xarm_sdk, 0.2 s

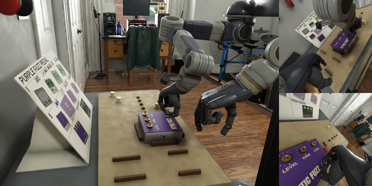R 437 -11 59, -1 2 -100, 35 -94 -2, 11, tips 17 29 107, 18 65 108, 6 45 63, -10 43 56, -22 42 51. L 397 226 131, 2 -1 -100, -91 42 -2, 28, tips 15 -17 124, 15 -76 125, 6 -43 74, -10 -40 66, -21 -39 59. Base. Camera 669 681 405, -17 -93 -34, -99 17 1
right.set_servo_cartesian([437.2, -10.9, 59.2, -178.7, 0.1, 20.4])
right.set_gripper_position(96)
right.move_thumb(17.1, 28.8, 106.5)
right.move_index(17.8, 64.5, 107.5)
right.move_middle(6.3, 44.8, 62.8)
right.move_ring(-10.1, 42.6, 55.9)
right.move_little(-21.7, 41.6, 51.3)
left.set_servo_cartesian([397.4, 226.0, 131.2, -178.7, -0.2, -114.5])
left.set_gripper_position(244)
left.move_thumb(14.9, -17.2, 124.2)
left.move_index(14.8, -76.2, 125.5)
left.move_middle(6.5, -43.3, 74.4)
left.move_ring(-9.6, -39.8, 65.9)
left.move_little(-21.2, -38.7, 59.2)
base.move(0.0, 0.0, 0.0)

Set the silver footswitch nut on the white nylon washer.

right.set_servo_cartesian([436.5, -11.2, 58.6, -178.7, 0.0, 20.4])
right.set_gripper_position(115)
right.move_thumb(17.2, 28.1, 106.4)
right.move_index(17.7, 65.2, 107.5)
right.move_middle(6.3, 44.9, 62.7)
right.move_ring(-10.5, 42.1, 56.3)
right.move_little(-21.0, 40.7, 52.1)
left.set_gripper_position(243)
left.move_thumb(15.0, -17.8, 124.4)
left.move_middle(6.5, -43.3, 74.6)
left.move_ring(-9.7, -39.8, 65.8)
left.move_little(-21.0, -38.7, 59.3)
base.move(-0.1, 0.0, 0.0)
